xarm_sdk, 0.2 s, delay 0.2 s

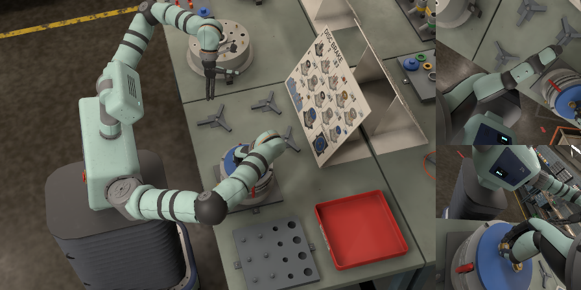R 455 -154 1027, 0 -1 -100, -64 77 -1, 10, tips 10 28 103, 19 49 105, 3 52 105. L 418 111 1113, -21 -89 -42, 9 -44 89, 71, tips 101 -4 42, 19 -89 104, 4 -85 108. Base. Camera 246 -1158 2545, 8 59 -80, 97 -23 -7
right.set_servo_cartesian([455.4, -154.0, 1027.3, -179.3, -0.3, -140.6])
right.set_gripper_position(101)
right.move_thumb(10.4, 28.1, 103.4)
right.move_index(18.5, 48.6, 104.5)
right.move_middle(3.2, 51.9, 104.8)
left.set_servo_cartesian([417.9, 110.5, 1112.6, 114.9, 9.7, -8.7])
left.set_gripper_position(751)
left.move_thumb(100.8, -3.6, 42.3)
left.move_index(19.2, -89.4, 104.0)
left.move_middle(3.9, -85.4, 107.8)
base.move(0.0, 0.0, 0.0)

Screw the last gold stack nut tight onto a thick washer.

right.set_servo_cartesian([456.9, -153.8, 1027.7, -179.9, 0.4, -179.8])
right.set_gripper_position(0)
right.move_thumb(18.0, 56.5, 90.1)
right.move_index(16.6, 30.8, 96.3)
right.move_middle(4.0, 39.6, 99.1)
left.set_servo_cartesian([418.3, 110.8, 1112.4, 114.9, 9.8, -8.7])
left.set_gripper_position(754)
left.move_thumb(101.0, -3.7, 42.1)
left.move_index(19.1, -89.9, 104.0)
left.move_middle(3.8, -86.2, 107.1)
